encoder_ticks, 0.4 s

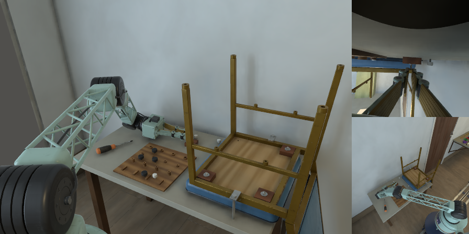R joints 15 89 48 -69 100 -36, 799 -529 54, -60 -79 -11, 79 -61 7, 9. Torso joints 46. Base. Camera -447 -189 803, 87 -20 -44, -25 -97 -6
2219,3057,2593,1261,3186,1636,9,46,0,0,2048

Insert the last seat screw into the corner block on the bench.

2219,3060,2590,1261,3186,1636,7,46,0,0,2048
